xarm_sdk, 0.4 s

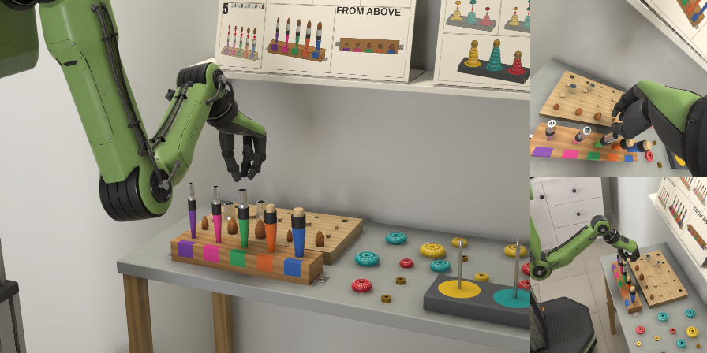R 454 -242 185, 0 0 -100, 95 -32 0, 11, tips 15 35 124, 25 60 126, 6 61 125, -10 40 63. Base. Camera -969 -985 707, 85 42 -31, 43 -90 -3
arm.set_servo_cartesian([454.4, -242.1, 184.9, 179.9, -0.1, 71.4])
arm.set_gripper_position(95)
arm.move_thumb(15.2, 35.0, 123.5)
arm.move_index(24.5, 60.5, 125.8)
arm.move_middle(6.0, 61.0, 124.9)
arm.move_ring(-9.8, 40.1, 63.1)
base.move(0.0, 0.0, 0.0)

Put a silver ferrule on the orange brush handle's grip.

arm.set_servo_cartesian([539.4, -215.2, 155.4, 180.2, -0.1, 79.0])
arm.set_gripper_position(267)
arm.move_thumb(15.2, 24.0, 124.5)
arm.move_index(24.5, 69.4, 125.8)
arm.move_middle(6.0, 70.0, 125.9)
arm.move_ring(-9.8, 40.4, 65.5)
